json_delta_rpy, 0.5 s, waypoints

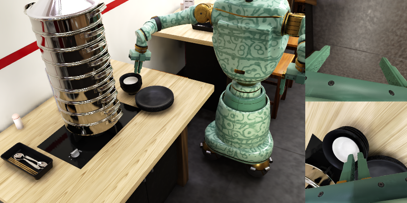R 471 -476 130, 24 -15 -96, -78 57 -28, 8. L 543 356 269, 0 0 -100, 0 100 0, 110. Camera 1631 458 993, -65 -48 -59, -54 84 -8

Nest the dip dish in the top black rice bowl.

{"right": {"position": {"x": -25.4, "y": 17.7, "z": 35.2}, "rotation": {"roll": 0.0, "pitch": 0.1, "yaw": 0.0}, "grip": 0.46}, "left": {"position": {"x": 0.0, "y": 0.3, "z": 0.0}}}
